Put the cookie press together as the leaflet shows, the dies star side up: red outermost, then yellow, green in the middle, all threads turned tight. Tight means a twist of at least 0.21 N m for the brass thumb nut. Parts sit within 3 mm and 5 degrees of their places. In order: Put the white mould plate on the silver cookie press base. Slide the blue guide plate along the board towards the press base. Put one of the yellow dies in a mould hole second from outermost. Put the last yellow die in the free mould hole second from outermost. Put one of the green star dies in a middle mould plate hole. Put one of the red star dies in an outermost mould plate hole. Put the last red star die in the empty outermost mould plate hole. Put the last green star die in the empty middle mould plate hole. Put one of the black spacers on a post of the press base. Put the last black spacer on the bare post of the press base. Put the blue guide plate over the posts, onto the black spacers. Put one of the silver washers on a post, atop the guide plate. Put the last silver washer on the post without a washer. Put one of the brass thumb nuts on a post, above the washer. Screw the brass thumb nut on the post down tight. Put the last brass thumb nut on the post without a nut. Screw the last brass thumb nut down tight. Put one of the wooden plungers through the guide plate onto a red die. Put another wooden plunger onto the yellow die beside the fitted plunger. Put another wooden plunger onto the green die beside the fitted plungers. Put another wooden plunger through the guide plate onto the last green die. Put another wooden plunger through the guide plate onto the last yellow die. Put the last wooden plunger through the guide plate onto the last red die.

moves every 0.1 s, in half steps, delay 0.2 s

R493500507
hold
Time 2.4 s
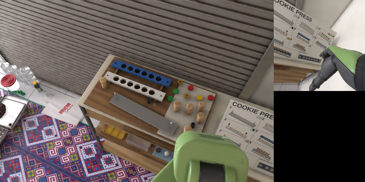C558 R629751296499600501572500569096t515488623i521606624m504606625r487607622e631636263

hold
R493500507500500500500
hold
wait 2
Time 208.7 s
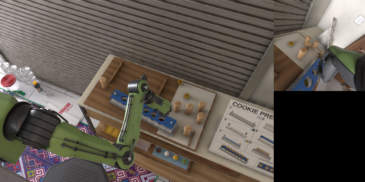C558 R521768383501600500595499469000t517540606i520551608m507544569r490542561e475739322

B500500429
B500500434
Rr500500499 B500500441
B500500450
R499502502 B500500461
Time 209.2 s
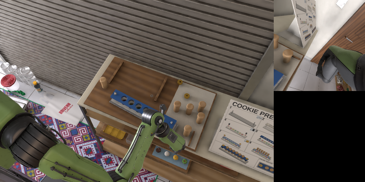C558 R531768341501600500583499444000t517539606i519551608m507544569r490542561e470739294

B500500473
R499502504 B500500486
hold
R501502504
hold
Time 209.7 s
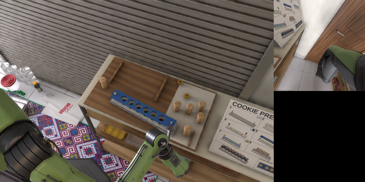C558 R532768320500600500575500433000t517539606i519551608m507544569r490542560e465739282

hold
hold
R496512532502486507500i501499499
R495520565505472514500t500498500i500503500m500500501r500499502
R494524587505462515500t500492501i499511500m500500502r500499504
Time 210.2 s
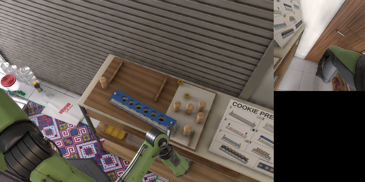C558 R532768321500600500576500434000t517539606i519551608m507544569r490542560e466739282

R490522601506454516500t500490499i498516500m500499505r500499505
R487518606507452514500t500489501i498513500
R486512608507452512500r500500502
R485506607506452510500t500497501
R482502609507452506500t500499500
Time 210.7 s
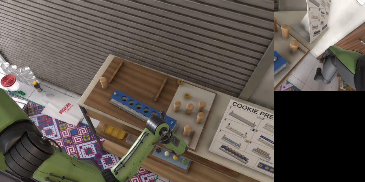C558 R529773346484599502594515469012t517528606i518567608m507543573r490540565e464744299

R480498608507452504500
R480492608506452501500
R479486606506454499500
R475482605507454496500
R473478605508454494500
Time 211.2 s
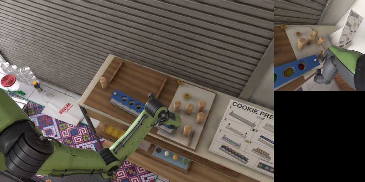C558 R524772375479598499597521515014t517526606i517568608m507543574r490540566e461744320

R471476602508454494500
R470472600506456491500
R470468600507456489500
R468464597507458487500
R465468594507458487500
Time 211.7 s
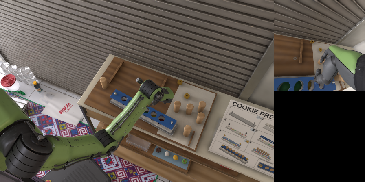C558 R517765402487599497582513556014t517526606i517568608m507543574r490540566e457741338

R465496586505462487500
R470530575505468487500
R481568547504482491500
R490598516
R496608501
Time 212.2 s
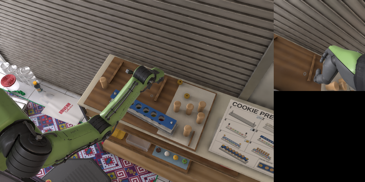C558 R510764426500600499558501581014t517526606i517568608m507543574r490540566e452736352

R499604498
R500584498502504500500
R500560500
R500532500
hold
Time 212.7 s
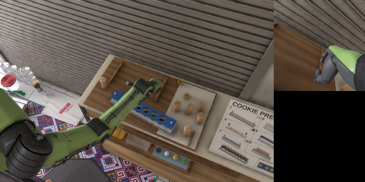C558 R509789426500600500559500581014t517526606i517568608m507543574r490540566e449738350

hold
hold
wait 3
R500502498
R501502496
hold
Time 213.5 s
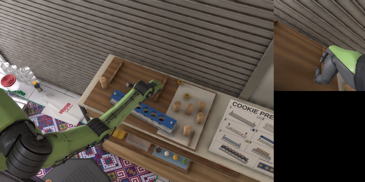C558 R509791426500600500559500581014t517526606i517568608m507543574r490540566e449738350

R502502500500500500500
R502502500
hold
R500510500
R500526502
R500534502
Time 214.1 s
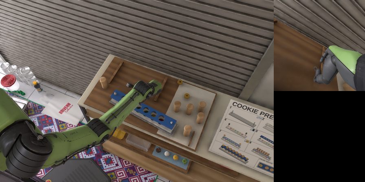C558 R509791426500600500559500581014t517526606i517568608m507543574r490540566e449738350

R500534502
R500526500
R500514500
hold
Ri500500501
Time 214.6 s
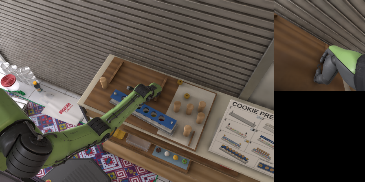C558 R509798426500600500559500581014t517526606i517568607m507543574r490540566e450738350

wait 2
Rt500505500i500496501
hold
Ri500495500
Rt500502500i500495500
Ri500495500
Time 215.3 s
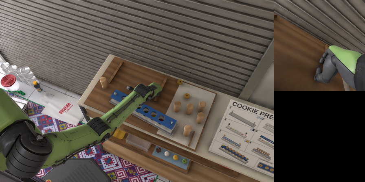C558 R509798427501600500559499581009t517530606i517565608m507543574r490540566e450737351

Rt500502500i500495500
Rt500503500i500495500
Rt500503500i500495500
Rt500499500i500499500
Rt501501498i501498498m500500499r500500499
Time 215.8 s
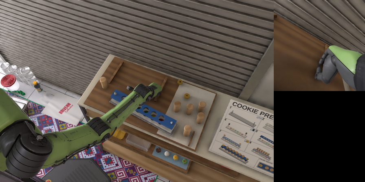C558 R509798427501600500559499581003t517533607i518559608m507543574r490540566e450737351

Rt501502498i501497498m500500497r500500497
Rt501503499
Rt500503499m500500497r500500497
Rm500500497r500500497
Rm500500497
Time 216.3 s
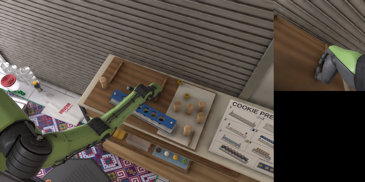C558 R509798426501600500559500581003t518533606i519559607m507543571r490540563e450738351

R500504500m500500497r500501498
R500502500
R500496500
R500492500
R500486500
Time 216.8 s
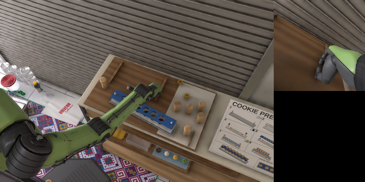C558 R509798426500600500559500581003t517533607i519559608m507543567r490541560e450737351

R500480500
R500484500t500502499i500497499m500501500
R500494500m500501501
hold
hold
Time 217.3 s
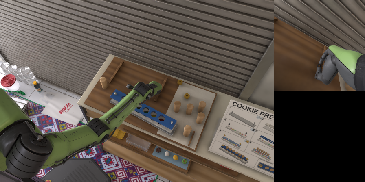C558 R509794426500600500559500581003t517533607i518559608m507544567r490541560e450738350

R512482486500504500500
R526462469500510502500
R540458446500520502500
R548464427499526504500
R550468419498528501500
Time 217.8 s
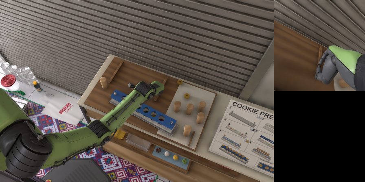C558 R513788422500600500564500577004t517533607i518559608m507544567r490541560e450739348

R549468417498528501500
R545464416498528500500
R539462415498530500500
R533458413500530500500
R529458412500530498500
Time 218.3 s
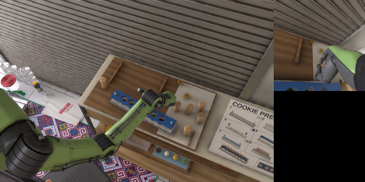C558 R525778399498600499582502558004t517533607i518559608m507544568r490541560e455743335

R522476415499526496500m500500499
R516500426499522496500r500500499
R509524455i501496498
R504538484i500497499
R500528498r500500501
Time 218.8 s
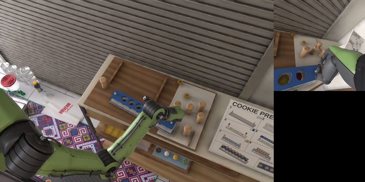C558 R531772377501600500593499536004t517533607i518559608m507544567r490541559e459746319

R500512500m500500501
hold
hold
hold
hold
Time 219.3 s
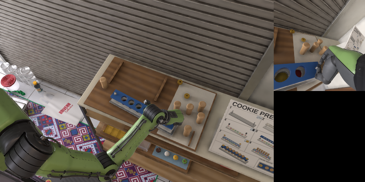C558 R532776376501600500593499536003t517533607i518559608m507544567r490541560e458747317

R499502504
R497504503
R498508501
R498512501500498500500
R500510502
hold
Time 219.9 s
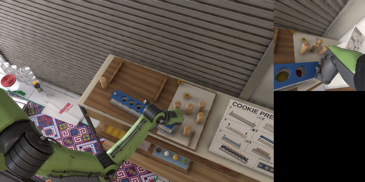C558 R532777377501600500593499536003t517533607i518559608m507544567r490541560e458747317

hold
hold
hold
R500510502
R500518502
hold
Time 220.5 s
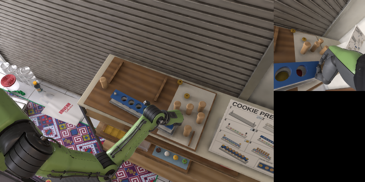C558 R532778377501600500593499537003t517533607i518559608m507544567r490541560e457747317

R500506500
hold
hold
Rt500501500i500498499
R500504502t500501500i500499500
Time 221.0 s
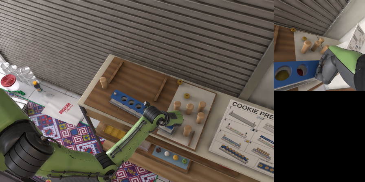C558 R532780377501600500593499537003t517533607i518559608m507544567r490541560e457747317

Rt500498500i500502500
Rt500496501i500503500
Rt500495500i499506500
Rt500496500i499507499m500500503r500499503
Rt500498499m500499505r500499504
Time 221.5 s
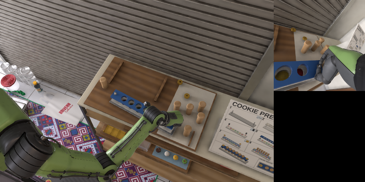C558 R532780377501600500593499537007t517530607i518561608m507544567r490541560e457747317

Rm499499505r500499504
Rr500500503
Rm500500502r500500502
hold
hold
R500496500
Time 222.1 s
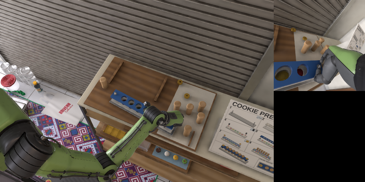C558 R532780377501600500593499537013t517528606i517567607m506543574r490540566e457747317

R500486498
R500474498500502500500
R500466498500502500500
R500472500500502500500
R500490500
hold
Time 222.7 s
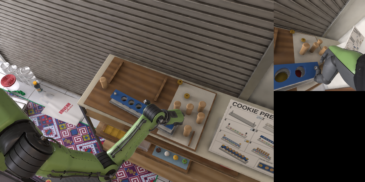C558 R532774376501600500593499536013t517528606i517567607m507543574r490540566e458747317

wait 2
Rt500499501i500501502m500500501
Rt501493509i500509511m499501512
Rt500483517i502523518m498510532
Rt499470515i502532513m499538546
Rt498470507i505527504m501559536
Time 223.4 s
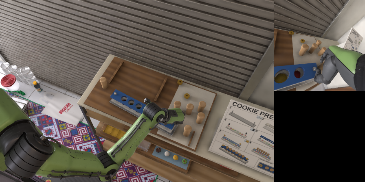C558 R532773376501600500593499536016t518525609i517570612m506543577r490540566e459746317

Rt499478500i505514499m502544518
Rt498490499i504505499m501525502
Rt499496499m500511499
hold
hold
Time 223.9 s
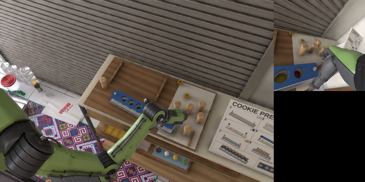C558 R532773376501600500593499536096t516489623i523606624m506599626r490540566e459746317

hold
hold
R500482500t500511501i500491501m500494500
R500466500500502500500t500518501i500485501m500487500
R500474502t500516501i500486500m500487500
Rt500514500i500488500m500488500
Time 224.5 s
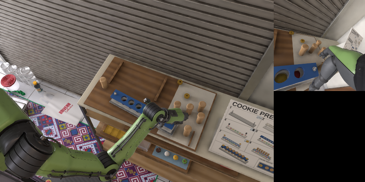C558 R532771376501600499594499535096t515491623i523603625m506605625r490540566e459746317

Rt500514500i500487500m500488500
Rt500513500i500487500m500488500
Rt500504500i500489500m500488500
Rt500502500i500495500m500494500
Rt500502500i500498500m500495500 B502500508
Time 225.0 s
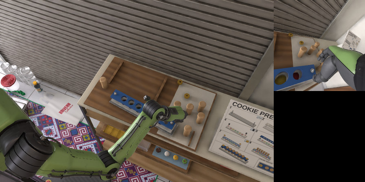C558 R532768376501600499594499535051t515516624i523579625m506584625r490540566e460745318

Rm500496500 B505500524
Ri500498500m500498500 B509500542
R500504506i500499500m500499500 B512501555
Rt500503500i500498500m500499500 B514501562
Rt500501500i500501500 B515501563
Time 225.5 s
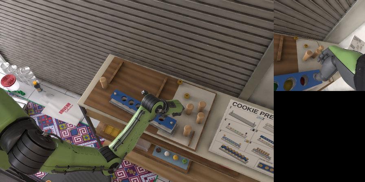C558 R529768388501600500591499541040t515519624i523574625m506574625r490540566e462745325

B513501557
B510500547
B507500531
B504500514
R500502496
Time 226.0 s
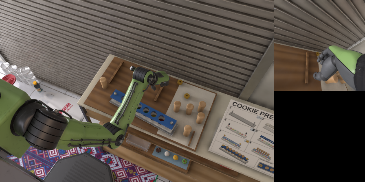C558 R516768427501600500580499560038t515520624i523574625m506573625r490540566e464745350

hold
hold
hold
R498502503
hold
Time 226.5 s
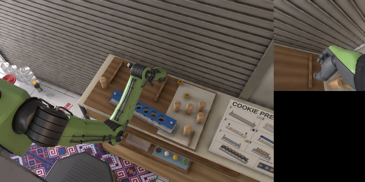C558 R514768430501600500579499562038t515520624i523574625m506573625r490540566e464745352

hold
R528514503500504500500
R560528509498510499500
R582536508498514499500
R591540504500516500500
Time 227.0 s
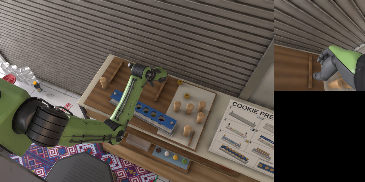C558 R516769430501600500580499561039t515520624i523574625m506573625r490540566e465745353

R595542494500518500500
R595540485501520498500
R592538476503520499500
R584536469503518499500
R567528471503516499500
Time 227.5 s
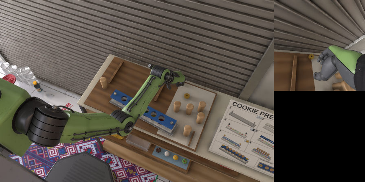C558 R541779430500600499588500547039t515520624i523574625m506573625r490540566e475735359

R548520475502512501500
R524510484500506500500
hold
R501500498501500498500
hold
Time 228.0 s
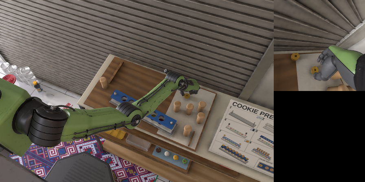C558 R556786424499600500593501536039t515520624i523574625m506573625r490540566e482727363

R502504501
hold
hold
hold
hold
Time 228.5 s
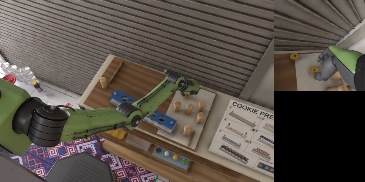C558 R556786424500600500593500536039t515520624i523574625m506573625r490540566e482727362

R499502502
R498502503
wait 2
R499502502
hold
R499504502
R499512502
R497522501500498500500
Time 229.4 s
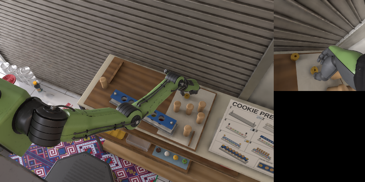C558 R556785424500600500593500536039t515520624i523574625m506573625r490540566e482727362

R497526501500496500500
R499528502500496500500
R501524503
R499520502500498500500
R499514502
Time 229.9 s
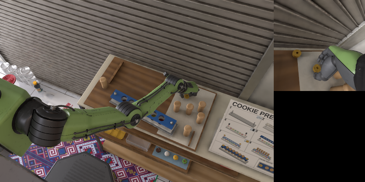C558 R556791424500600500592500538039t515520624i523574625m506573625r490540566e482727363

hold
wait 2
Rt500504500i500495500m500495500
hold
Rt500504500i500495500m500495500
Rt500504500i500495500m500495500
